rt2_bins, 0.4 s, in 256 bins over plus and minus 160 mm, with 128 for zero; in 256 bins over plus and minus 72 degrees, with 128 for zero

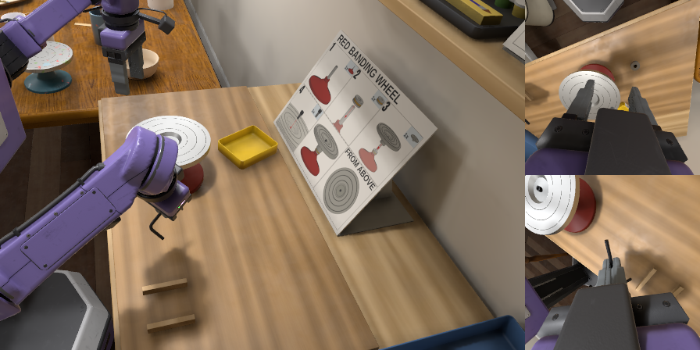R 527 -127 963, -2 45 -89, 86 -44 -24, 4. L 396 156 1037, 0 0 -100, 17 98 0, 60. Camera 678 -677 1551, 2 75 -67, 100 5 8

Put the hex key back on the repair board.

0 129 103 109 114 110 148 255 128 128 128 128 128 45 92
